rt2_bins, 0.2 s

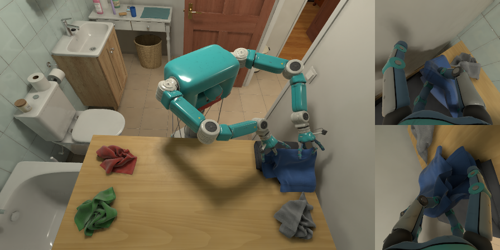R 607 82 978, 72 21 -66, -66 51 -56, 2, tips 0 2 119, 75 0 122, 0 17 119, -77 0 122. L 719 260 975, 83 -18 -53, 48 -24 84, 2, tips 0 9 122, 76 0 122, 0 -7 117, -76 0 122. Base. Camera 658 -605 1881, -44 36 -82, 58 82 4

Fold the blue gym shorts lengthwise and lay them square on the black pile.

0 131 113 128 128 128 121 255 128 128 128 128 128 128 128 128 128 128 128 128 136 110 128 127 129 121 255 128 128 128 128 128 128 128 128 128 128 128 128 127 126 135
